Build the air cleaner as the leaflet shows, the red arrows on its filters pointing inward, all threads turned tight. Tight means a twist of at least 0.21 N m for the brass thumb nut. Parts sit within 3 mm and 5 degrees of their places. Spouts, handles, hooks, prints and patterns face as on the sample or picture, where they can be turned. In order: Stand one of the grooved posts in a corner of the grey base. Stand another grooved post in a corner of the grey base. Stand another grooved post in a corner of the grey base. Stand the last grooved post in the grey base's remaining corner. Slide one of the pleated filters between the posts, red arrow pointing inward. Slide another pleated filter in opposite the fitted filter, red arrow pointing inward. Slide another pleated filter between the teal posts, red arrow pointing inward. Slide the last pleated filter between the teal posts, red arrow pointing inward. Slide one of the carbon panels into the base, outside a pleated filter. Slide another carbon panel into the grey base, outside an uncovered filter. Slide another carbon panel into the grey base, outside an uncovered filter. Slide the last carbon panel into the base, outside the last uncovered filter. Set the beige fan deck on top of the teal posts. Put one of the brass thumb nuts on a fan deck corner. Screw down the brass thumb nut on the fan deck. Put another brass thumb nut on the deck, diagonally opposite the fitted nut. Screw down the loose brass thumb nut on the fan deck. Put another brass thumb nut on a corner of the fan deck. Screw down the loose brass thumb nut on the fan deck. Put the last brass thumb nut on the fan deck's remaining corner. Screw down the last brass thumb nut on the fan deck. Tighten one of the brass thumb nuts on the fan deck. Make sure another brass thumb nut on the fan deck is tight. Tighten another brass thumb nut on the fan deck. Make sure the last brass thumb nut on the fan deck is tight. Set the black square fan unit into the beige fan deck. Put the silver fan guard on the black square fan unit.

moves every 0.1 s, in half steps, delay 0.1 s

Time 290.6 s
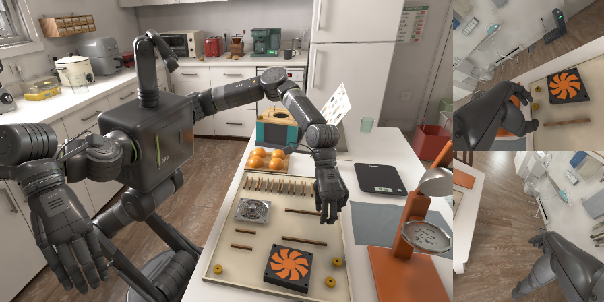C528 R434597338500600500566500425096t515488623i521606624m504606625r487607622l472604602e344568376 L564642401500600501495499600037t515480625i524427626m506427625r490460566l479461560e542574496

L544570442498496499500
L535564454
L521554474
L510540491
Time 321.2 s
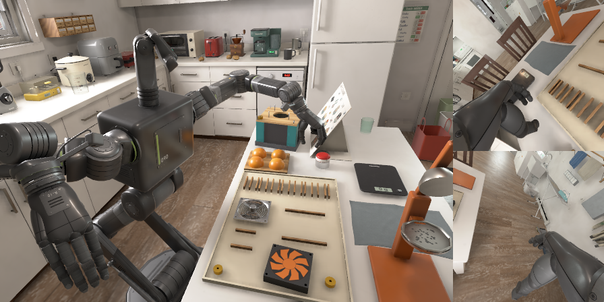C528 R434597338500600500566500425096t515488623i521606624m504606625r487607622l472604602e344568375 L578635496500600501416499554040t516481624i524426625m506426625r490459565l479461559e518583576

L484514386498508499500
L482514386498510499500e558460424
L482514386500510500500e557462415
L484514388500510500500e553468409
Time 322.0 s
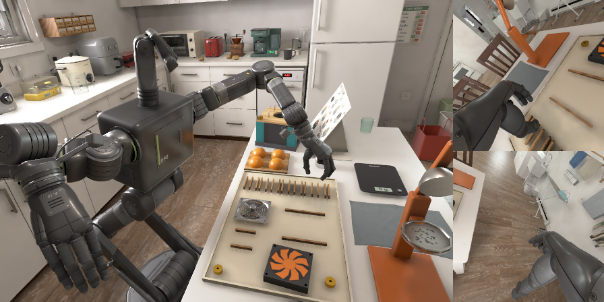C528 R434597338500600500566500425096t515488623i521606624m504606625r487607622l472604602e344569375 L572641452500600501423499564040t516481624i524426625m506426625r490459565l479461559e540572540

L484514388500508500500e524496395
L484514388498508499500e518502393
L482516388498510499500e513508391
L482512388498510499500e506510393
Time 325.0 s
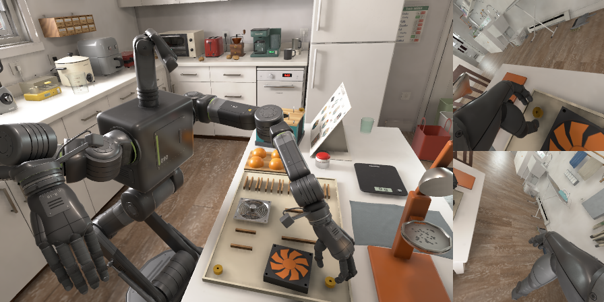C528 R434598338500600500566500425096t515488623i521606624m504606625r487607622l472604602e344568375 L561664375500600500436500577040t516481624i524426625m506426625r490459565l479461559e533596470

L503542503e494550500
L501536503e493538497
L499526502e493528497
L499514502e495518496
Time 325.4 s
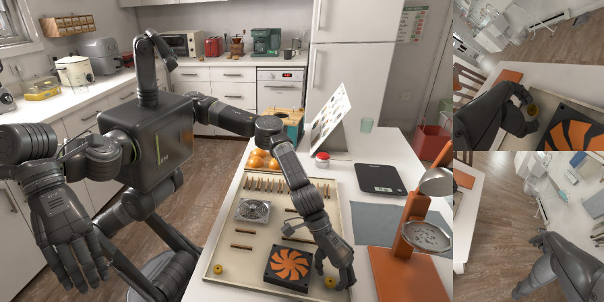C528 R434598338500600500566500425096t515488623i521606624m504606625r487607622l472604602e344568375 L561671375500600500436500577040t516481624i524426625m506426625r490459565l479461559e532604470

hold
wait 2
Lt499495500i500504500m500504500
hold
Lt500495500m500504500
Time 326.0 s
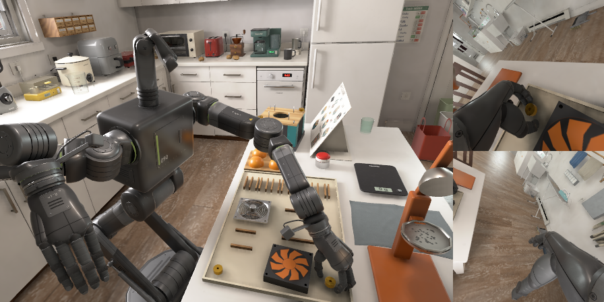C528 R434598338500600500566500425096t515488623i521606624m504606625r487607622l472604602e344568375 L561671375500600500436500577036t515479624i524428625m506428625r490459565l479461559e531605470

Lt500496500i500504500m500504500
Lt500496500m500504500
Lt500496500i500504500m500504500
Lt500496500i500504500m500504500
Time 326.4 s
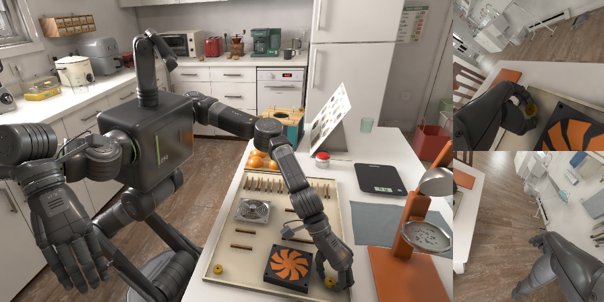C528 R434598338500600500566500425096t515488623i521606624m504606625r487607622l472604602e344568375 L561671375500600500436500577024t515473624i524434625m506434625r490459565l479461559e531605470

Lt500496500m500504500
Lt500501500i500499500m500504500
Lt500495499i499501500m500501500
Lt501489497i499504499m500503498r500500498l500500498
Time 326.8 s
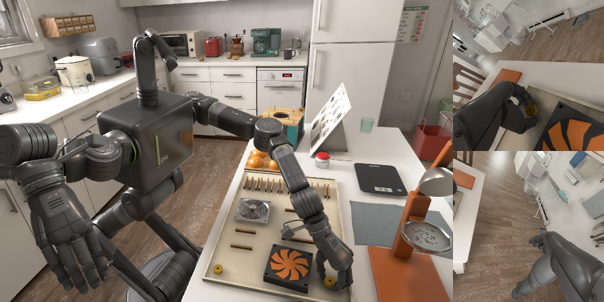C528 R434598338500600500566500425096t515488623i521606624m504606625r487607622l472604602e344568375 L561671375500600500436500577022t515472625i524434625m506436626r490459565l479461559e531605470

Lr500500497
L499484502t500492498i500503499l501500497
L499458502t500492498i499504499r500500497
L502434516500498500500r500500497l501499498
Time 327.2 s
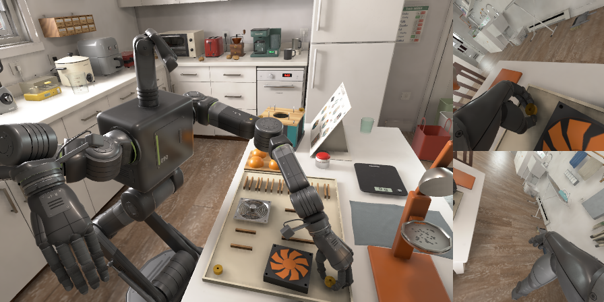C528 R434598338500600500566500425096t515488623i521606624m504606625r487607622l472604602e344568375 L561668375500600500436500577021t515471624i524434625m506435625r490459562l479461556e532604471

L503424542500494500500t500491498i499505499m500505499l500500498
L508430574500490500500t501490497i500506498m500505498r500500497l500500498e545450576
L507446597500484500500t501488497i500507498m500506498l500500498e546454587
L509460609500476500500t501487496i499507498r500499497l500499498
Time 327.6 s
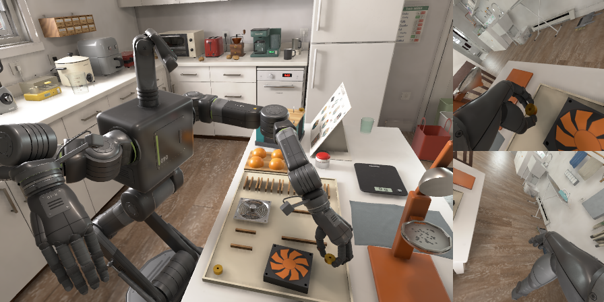C528 R434598338500600500566500425096t515488623i521606624m504606625r487607622l472604602e344568375 L562655387501600500431501573020t515471624i524435625m506436625r490460559l479460554e540595484

L508468612500468500500m500506498l500499498
L508474612501462503500
L508476612501460503500r500499499l500499499e515476581
L509476613502460501500e511476582
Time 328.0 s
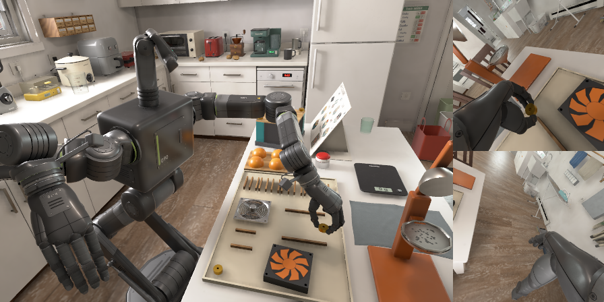C528 R434598338500600500566500425096t515488623i521606624m504606625r487607622l472604602e344568375 L564649410500600500416501553020t515470624i524435625m506436625r490459557l478459552e545590503

L509478613502460501500e507480576
L509480613502460501500r499499499l500499499e503486574
L511480614500458500500e499484575
L511478614500460500500
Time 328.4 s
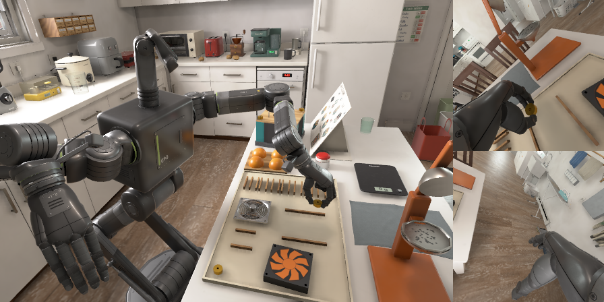C528 R434597338500600500566500425096t515488623i521606624m504606625r487607622l472604602e344569375 L566644435501600499403501525020t515470624i524435625m506436625r490457556l478458551e546586518

L509478613501460503500
L510478611501460503500
L509480613502458501500
L509480613502458501500e481490576
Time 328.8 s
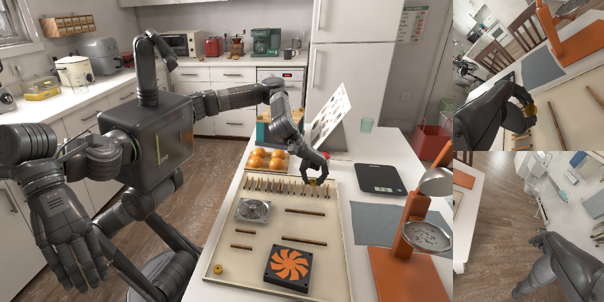C528 R434598338500600500566500425096t515488623i521606624m504606625r487607622l472604602e344569375 L567640454501600499400501501020t515470624i524435625m506436625r490457556l478458551e544585534

L509478613502460501500e477486570
L509478613502460501500
L510480611501460503500
L510480611499460502500
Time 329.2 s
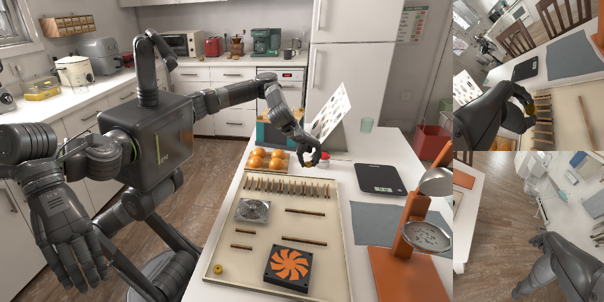C528 R434597338500600500566500425096t515488623i521606624m504606625r487607622l472604602e344568375 L569636477500600500404500473020t515470624i524435625m506436625r490457556l478458551e538584549

L510478611500460500500
L510478611502460501500
L511478609502460501500e460496557
L511478609502458501500e458498559
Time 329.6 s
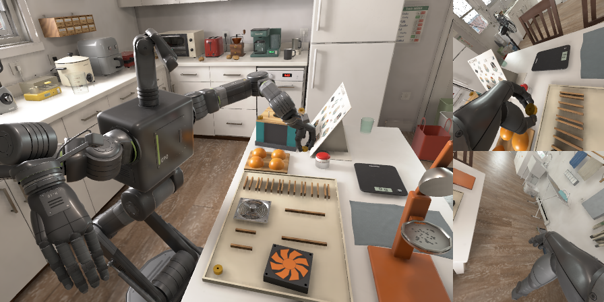C528 R434597338500600500566500425096t515488623i521606624m504606625r487607622l472604602e344568375 L571632500500600500415500447020t515470624i524435625m506436625r490457556l478458551e530584563

L509478609500460500500
L510480611500460500500
L511478609500460500500t500492498i500505499m500504498
L511478609502460501500t500491498m500505498
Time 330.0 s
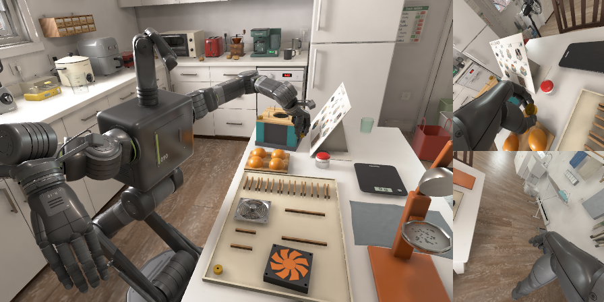C528 R434597338500600500566500425096t515488623i521606624m504606625r487607622l472604602e344568375 L573627525501600499436500423020t515470624i524435625m506436625r490457556l478458551e521586574

L510478607502460501500t500489498i499506499
L508482595502466501500t501488497m500506498
L506486573500474500500t501487496i499506498
L507488554500480500500i499507498
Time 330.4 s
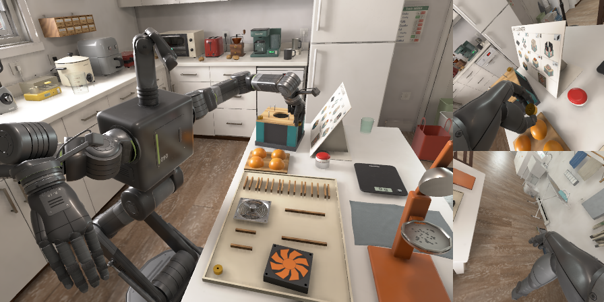C528 R434597338500600500566500425096t515488623i521606624m504606625r487607622l472604602e344568375 L574624541500600499453499412020t515470624i524435625m506436625r490457556l478458551e514588580

Re502500501 L507488548502482501500e485494511
L506490545502484501500e486492508
Re502498501 L506492545501486498500t501492498i499505499m499504499e482494512
L504494545501488498500e483502511
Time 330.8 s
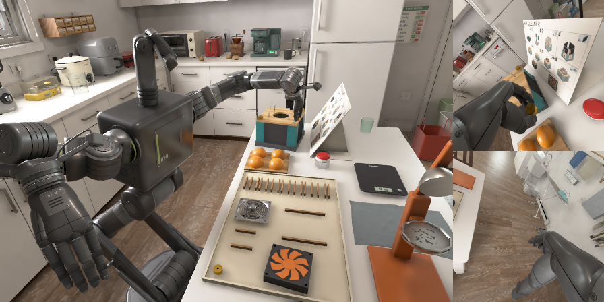C528 R434597338500600500566500425096t515488623i521606624m504606625r487607622l472604602e344568376 L575622552501600500464500407020t515470624i524434625m506435625r490457556l478458551e511587582

L504494540500490500500e488508508
L505494536502490501500e491510505
L505496521e497508503
L503498508e499504502
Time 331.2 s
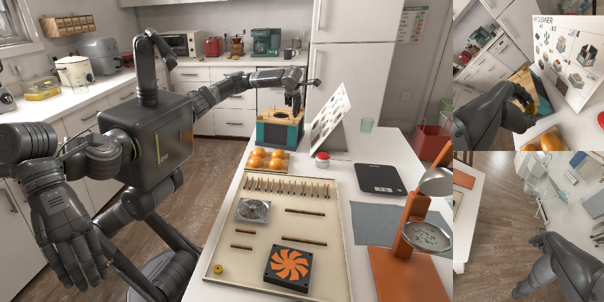C528 R434597338500600500566500425096t515488623i521606624m504606625r487607622l472604602e344568376 L576622559501600500469500405020t515470624i524434625m506436625r490457556l478458551e509589584

L501498498500500500500e500500500
L501498498e500498500
Le500500500
Le500500500
Le500500500
Le500500500
L501500496e503498499
L502500494e503498497
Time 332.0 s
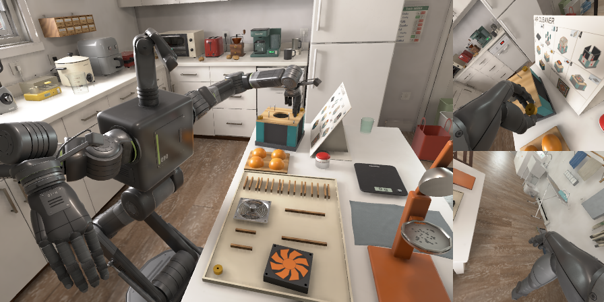C528 R434597338500600500566500425096t515488623i521606624m504606625r487607622l472604602e344568376 L576622559501600500469500405020t515471624i524435625m506436625r490457556l478458551e509589584

Le503498499
Le503498499
Le500498500
Le501500498
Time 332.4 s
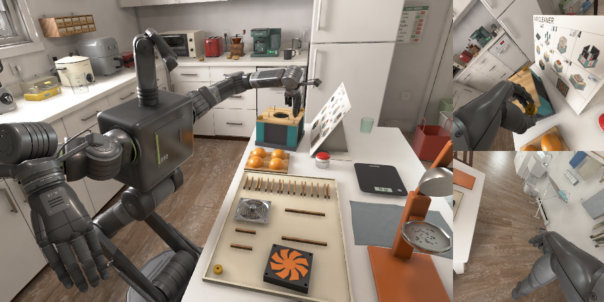C528 R434597338500600500566500425096t515488623i521606624m504606625r487607622l472604602e344568376 L576622558501600500469500405020t515471624i524435625m506436625r490457556l478458551e509588584

hold
hold
L504500517500506500500
L505504536500510500500
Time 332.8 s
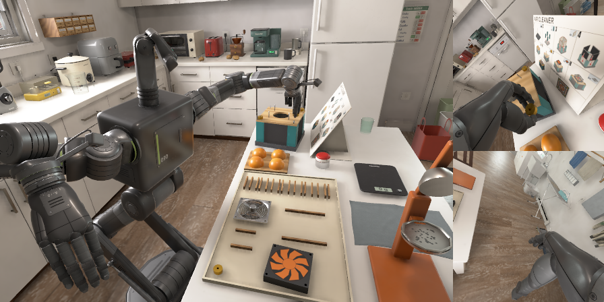C528 R434597338500600500566500425096t515488623i521606624m504606625r487607622l472604602e344568376 L576622559501600500468500405020t515471624i524435625m506436625r490457556l478458551e508589584

L506506550500516500500e469536518
Re500504500 L507506552500520500500e470544516
L507508542500524500500
L507508526500526500500
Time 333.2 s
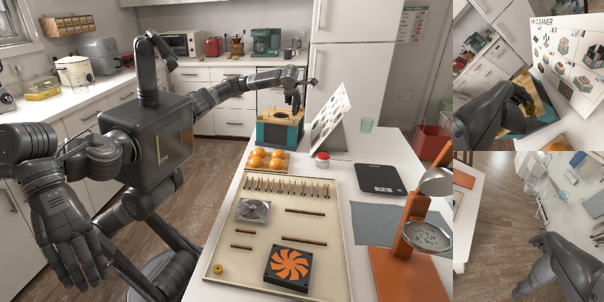C528 R434597338500600500566500425096t515488623i521606624m504606625r487607622l472604602e344569376 L577623569500600499456500410020t515471624i524435625m506436625r490457556l478458551e502597587

L502516511502520501500t500490498i499506498m501505498
L502520501502512501500t500489497i499507498m500506497
L501514496500504500500t500488497
hold
